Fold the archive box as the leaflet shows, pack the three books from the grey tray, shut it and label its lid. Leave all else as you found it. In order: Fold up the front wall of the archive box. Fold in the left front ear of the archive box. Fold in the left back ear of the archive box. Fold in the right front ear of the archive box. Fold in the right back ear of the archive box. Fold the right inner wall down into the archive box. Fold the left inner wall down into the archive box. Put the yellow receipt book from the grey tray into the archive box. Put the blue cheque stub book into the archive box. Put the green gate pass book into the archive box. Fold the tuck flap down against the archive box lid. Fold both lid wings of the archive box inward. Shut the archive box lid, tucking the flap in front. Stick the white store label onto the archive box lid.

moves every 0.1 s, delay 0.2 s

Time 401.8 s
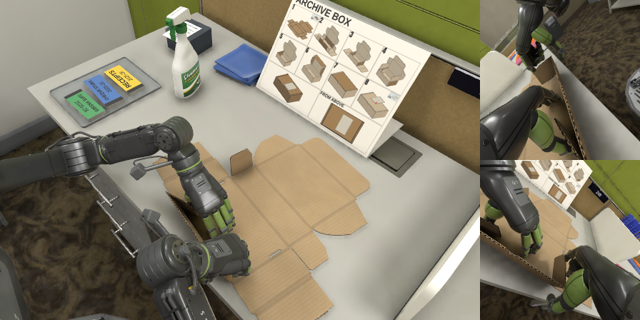C549 R497680338507600505582492557043t515509618i515590625m506543575r490541566l479539560e504663257 L484690368503600499438503578092t515507623i521403627m504397624r488400621l472400605e405675404

Rt500502498i501490491 Lt501491502i500505500m500505501
Rt500504499i499500502m500500502r500500499 Lt501498501i500502500m500502501
Rt501511498i501495500m500501500r500500497l500500498 Lt501501500i500501500
R499504501t501516496i501492496m500500497l500500497 Lt501504499i500499500m500501501
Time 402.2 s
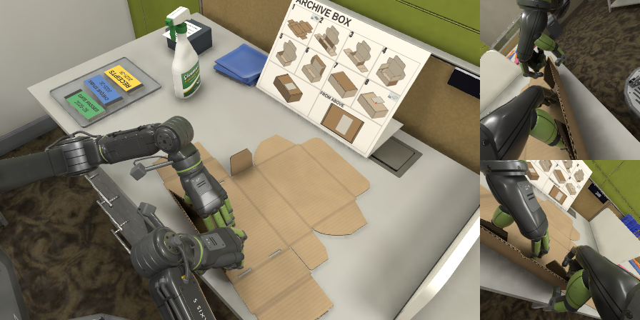C549 R495681341508600506583490555026t516518606i516575608m506543572r490541566l479539560e503664261 L484690368502600500438501578085t514502625i521404626m504401624r488400621l472400605e405675404

R497504503t502517495i503486492m500500497r500500497 Lt500505499
R496503506t502513496i502489495m500500497r500500497l501501497
R497502506t502510497i501494498m500500497r500500497 Lt501505499i500499500m500500501
R498502505t502511496m500500497r500500497l501501498 Lt501502499m500501501
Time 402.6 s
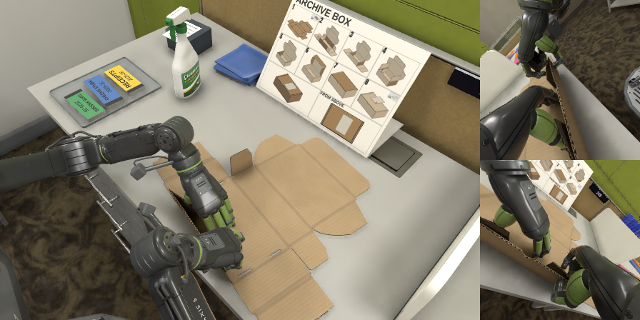C549 R494682342507600505583491556008t517532604i518566605m506543569r490540563l479539557e503665262 L484690368502600500438501578087t515504625i521404626m504401624r488400621l472400605e405675404

R499502504t503515494i501493498m500500497r500500497l500500498 Lt501501500
Rt504517492i501491498m500500497l500500498
Rt504516492i501491498r500501497l500500498 Lt501501500
Rt504516491i502490496l500501498
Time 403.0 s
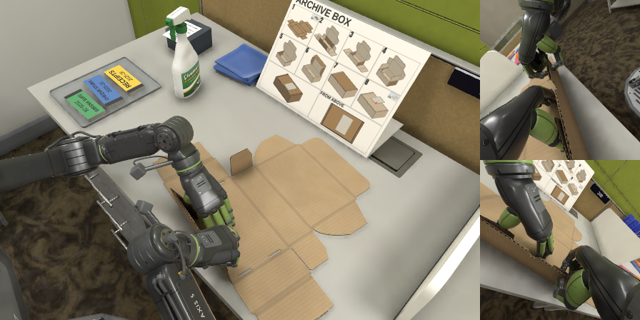C549 R493682343507600505583491556000t516537604i519559603m506545564r490540560l479540554e503665264 L484690368502600499438502578089t514506625i520403626m504401624r488400621l472400605e405675404

Rt504516491i502488495 Lt501500500i501500500
Rr500501499l500501499 Li500501500m500502501
Lt501499500
Rr499501499 Lt501500500
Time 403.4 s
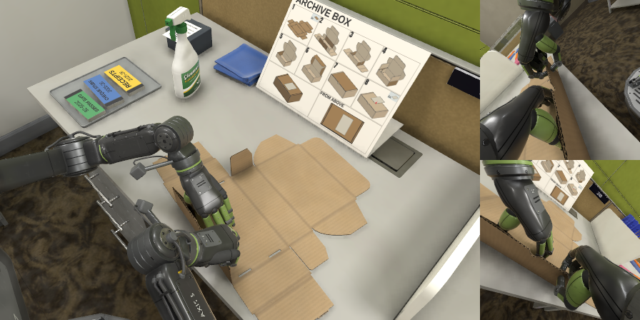C549 R493682343507600506583491555000t516539605i518560605m506545563r490541557l478541552e503665264 L484690368502600499438502578089t514506625i521403626m504401624r488400621l472400605e405675404

R500503501t503512493i502490496 L498512502t501501500i501500500m500501501
R500499498t501504498i501496499r501500500e502495498 L500507502t501502500i500499500
R501493495t500499500i500501500r501500500e505489495 L501501503t501503499
R502486492t499497500i499503500e507482493 L502495503502500503500i500499500
R504479489t500501499i500500499e509476489 L503490503t500501500i500501500
R508476490t500500499i500501500e510469486 L505488503
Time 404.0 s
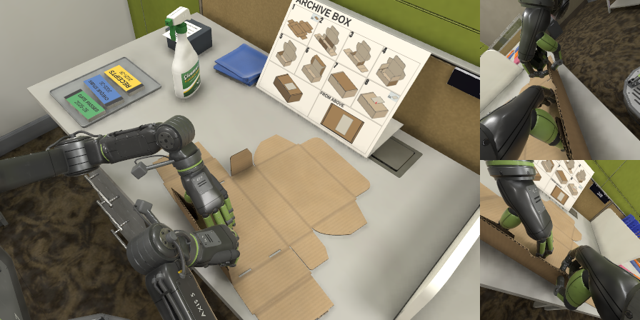C549 R493681342507600505583491556000t516538606i519560605m506545563r491542556l478542551e504663263 L484690369501600500438501578091t515507624i521402626m505400624r488400621l472400605e406674404

R514475492500499501500t500491500i499508501m500499502r499499502l500499501e507472486 L507488505t500497501i500498500m500499501
R522476496t498477506i497520510m500499506r499499504l500498504e504480488 L509489507m500499500
R529480499500499500500t498478507i497517507m500498507l500499503e502486489 L510490508
R532485502500495500500t499486504m500500506r500499506l501499506 L510493508
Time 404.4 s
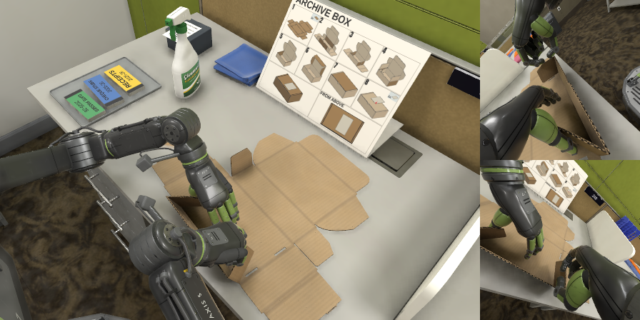C549 R497672339507600505582491556004t516535605i518564605m506544563r491542557l478541551e508651258 L486686371499600501438499578091t515508624i521402626m504401625r488400621l472400605e409671404

R532490504500491500500t500494501m500500505 L511495509
R528495505500487500500i500501500m500501504r500500504 L513497511
R523499505501483500500t501499500i500501500r500500502l500500502e498507488 L514498512t500501500i500499500m500498500r500499500l500499500
R519501504501481500500r500500502 L513500511500499500500
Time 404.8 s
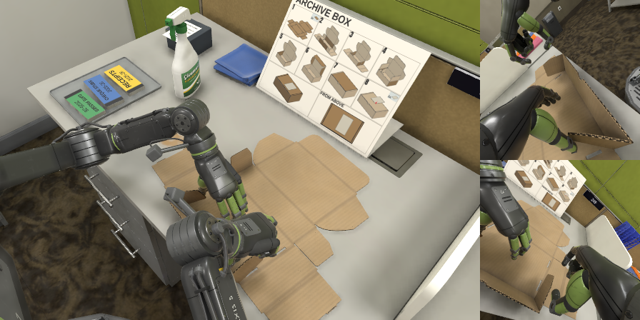C549 R511665340506600505578492562034t514513611i515581612m506543572r490540563l479539558e508647252 L492683375499600501438498578091t515506625i521400626m504401625r488400621l472400605e413667404

R518502503501482499500 L512501511500497500500t500504499i500496499m500496500r500496500l500497499
R517501503501482499500 L511502510501495499500
R517502503500482500500 L510504509501495499500t500505499i500496499m500495500r500495500l500496498
R517502503500481500500 L509505509500495500500i500497499
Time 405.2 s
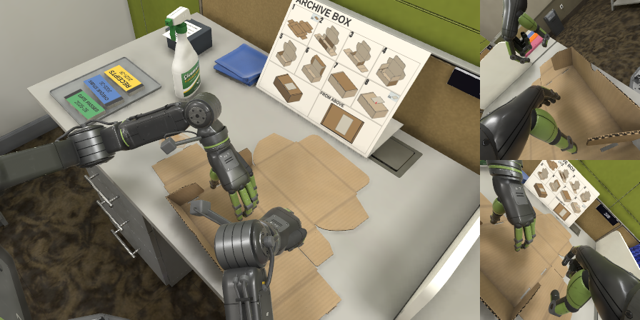C549 R520665342504600507558492581035t515512611i515581612m506544574r490540566l479539560e508649248 L498683380498600501436498577094t515508624i521399625m504398625r488398621l472399604e417663402

R517502502501481500500 L507505508500496500500m500498500
R517501502501482500500 L505506506500497499500
R516501502501482499500 L504507504
R517505503500481499500 L503508503
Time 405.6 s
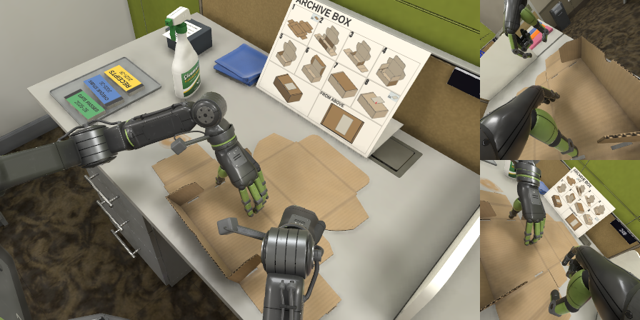C549 R528667343502600508533492594035t515512611i515582612m506544574r490540566l479539560e507649247 L502686384498600501431498572096t515512623i521396625m504394625r488393621l472396602e419662401

R519510504500482500500 L502508503
R522517506500486500500 L501508502
R524524508499489499500 L499508500
R526532511499490499500 L498511500
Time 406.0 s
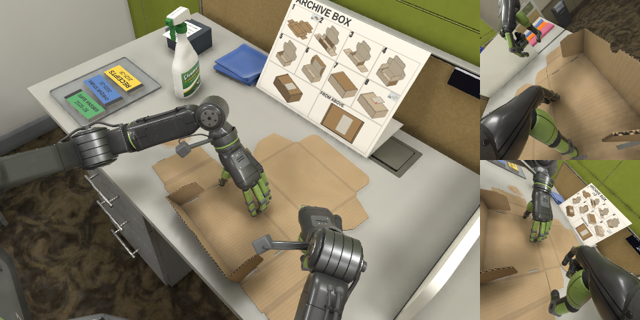C549 R537669345500600509506492599035t515512611i515582612m506544574r490540566l479539560e508650253 L504689385499600501430499571096t515513623i521397625m504394625r488393621l472396602e419663400

R527534513499492499500 L498514501
R517522508499495499500 Lm499499501
R506507503 L498513501
Lm498498502
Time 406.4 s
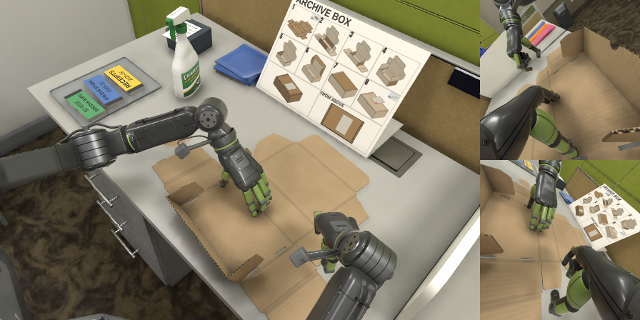C549 R548683349498600507490493599035t515512611i515582612m506544574r490540566l479539560e507651267 L505690385502600499430502571096t515513623i521397625m505395624r488393621l472396602e418665400

R500499500500501500500 Lt499499500i500496498
hold
Lm497498502
Li500497499
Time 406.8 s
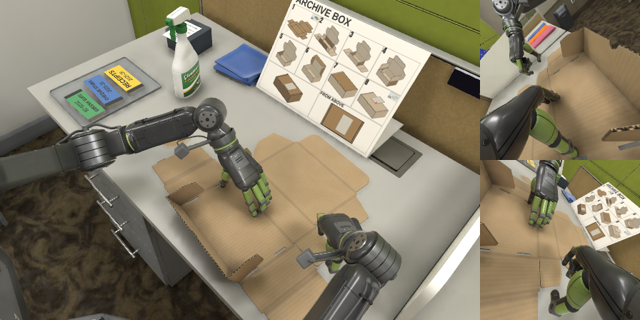C549 R549684350499600507489493599035t515512611i515582612m506544574r490540566l479539560e506651269 L505690385503600499430503572096t516513623i521397625m505395624r488393621l472396602e418665400

Lm497498502
R501500499 Lm497497502
R502500500
R502500500 L499513500t499499500
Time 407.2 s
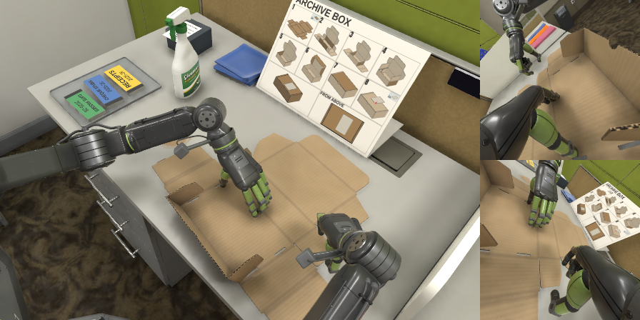C549 R549684350499600507489493599035t515512611i515582612m506544574r490540566l479539560e506651269 L504690385503600499430503572096t515513623i521396625m505394625r488393621l472396602e418665400

Lm496497502
Lt499499500
hold
Lt500498500
Lm496496501
Lt501498500
Lt501499501m497496500
R504504504500498500500 Lt500501500i500501500m499499499
